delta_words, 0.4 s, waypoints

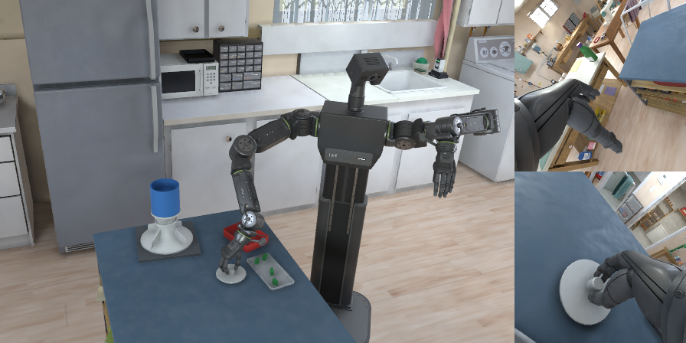R -45 1175 1527, 0 100 1, -83 0 -56, 25, tips 12 20 104, 21 59 105, 4 57 104, -9 36 47, -18 35 43. L 619 764 1466, 0 100 0, 23 0 97, 81, tips 13 10 103, 18 -89 104, 3 -90 105, -11 -90 102, -24 -88 86. Base. Camera 1202, 2 45 89, 100 -4 0

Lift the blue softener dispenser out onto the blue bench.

R left 24 up 70 away 23 tipnear 2 tipleft 2 open 8t500496500i499503500m501505501r500499504l500498504 L right 0 B500500500
